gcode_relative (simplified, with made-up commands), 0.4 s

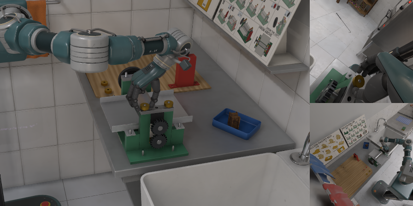R 412 -374 1028, 0 1 -100, -100 -3 0, 32, tips 15 23 124, 24 71 125, 6 70 125, -10 40 66, -22 39 60. Base. Camera -19 -1477 1739, 33 79 -51, 93 -36 6

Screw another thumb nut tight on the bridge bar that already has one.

G91 G1 X0.2 Y-0.4 Z-0.5 A-0.1 B0.1 C0.8 S31.3
M100 (thumb) 0.4 2.7 -0.1
M100 (middle) 0.0 -1.6 0.0
